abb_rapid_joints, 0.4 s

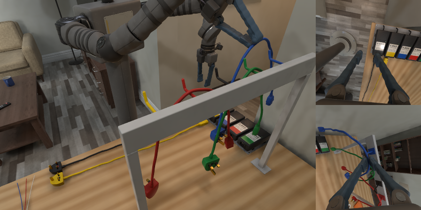R joints 87 5 -42 64 57 -102 -11, 814 -71 484, 83 3 -56, 55 -23 80, 4. L joints 100 36 -106 98 126 -95 162, 541 160 156, 0 -1 -100, 96 -28 0, 40. Camera 995 -589 659, -59 54 -60, 70 71 -5
T_ROB_R: MoveAbsJ [87.4,5.1,-42.1,63.8,57.3,-102.5,-10.6], vmax, fine, tool0;
T_ROB_R: g_MoveTo 3.8;
T_ROB_L: MoveAbsJ [100.0,35.7,-105.6,97.8,125.5,-94.7,162.4], vmax, fine, tool0;
T_ROB_L: g_MoveTo 39.8;

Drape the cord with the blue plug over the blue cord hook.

T_ROB_R: MoveAbsJ [88.4,4.6,-42.4,59.8,56.4,-99.0,-13.4], vmax, fine, tool0;
T_ROB_R: g_MoveTo 0.0;
T_ROB_L: MoveAbsJ [100.0,35.7,-105.5,97.8,125.6,-94.7,162.3], vmax, fine, tool0;
